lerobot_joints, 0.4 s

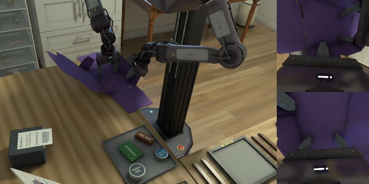R joints 66 20 -111 96 -63 -26 68, 330 -50 815, 0 0 -100, 99 11 0, 79. L joints -15 43 -50 120 -12 -47 78, 255 41 832, 28 -39 -87, -2 -91 41, 0. Torso joints 843. Base. Camera 788 1008 1623, -41 -66 -63, -88 48 7
{"right_j1.pos": 65.6, "right_j2.pos": 20.5, "right_j3.pos": -111.1, "right_j4.pos": 96.5, "right_j5.pos": -62.7, "right_j6.pos": -26.0, "right_j7.pos": 67.7, "right_grip.pos": 72, "left_j1.pos": -14.9, "left_j2.pos": 43.4, "left_j3.pos": -50.0, "left_j4.pos": 120.2, "left_j5.pos": -12.3, "left_j6.pos": -46.7, "left_j7.pos": 78.5, "left_grip.pos": 0, "t1.pos": 843.3, "forward.pos": 0.0, "left.pos": 0.0, "turn_left.pos": 0.0}

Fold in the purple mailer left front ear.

{"right_j1.pos": 64.9, "right_j2.pos": 20.1, "right_j3.pos": -111.6, "right_j4.pos": 95.2, "right_j5.pos": -61.7, "right_j6.pos": -26.1, "right_j7.pos": 66.8, "right_grip.pos": 73, "left_j1.pos": -15.7, "left_j2.pos": 50.3, "left_j3.pos": -41.3, "left_j4.pos": 123.4, "left_j5.pos": -23.6, "left_j6.pos": -42.1, "left_j7.pos": 88.2, "left_grip.pos": 0, "t1.pos": 842.5, "forward.pos": 0.0, "left.pos": 0.0, "turn_left.pos": 0.0}
